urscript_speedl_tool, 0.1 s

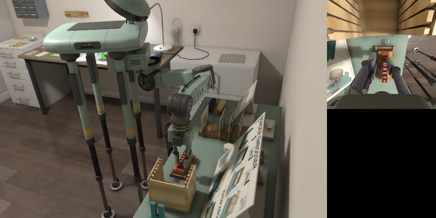R 30 682 785, 0 100 0, -92 0 39, 27. Base. Camera 760, -3 50 87, 100 6 0

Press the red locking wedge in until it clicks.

speedl(in_tool([0.001, -0.005, 0.032, 0.00, 0.00, 0.00]), a=5)
rq_move(199)
set_base([0.000, 0.000, 0.00])
